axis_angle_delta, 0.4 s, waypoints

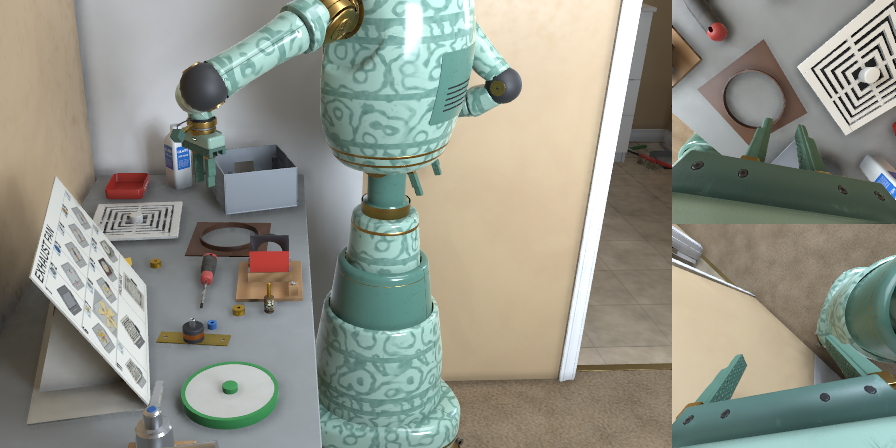R 12 -276 799, -29 -20 -94, -1 98 -21, 110. L 324 318 923, 1 -1 -100, 98 -21 2, 32. Base. Camera -839 1593 1579, 48 -77 -41, -85 -53 2

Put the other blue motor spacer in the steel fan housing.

right position: 0.0 0.0 0.0
left position: -5.7 13.4 0.0; rotation: 0.01 0.01 1.00 12.6; gripper: 3.5
base: 0.0 0.0 0.0
